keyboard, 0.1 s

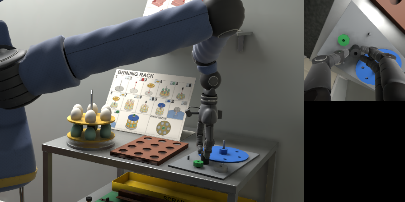R 218 498 1605, 0 100 0, -7 0 100, 31, tips 0 -27 176, 15 27 178, -15 26 178. Base. Camera 1358, 1 20 98, 100 -4 0

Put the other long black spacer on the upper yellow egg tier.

> f2 x8 thumb 0 1 0 middle 0 -1 0
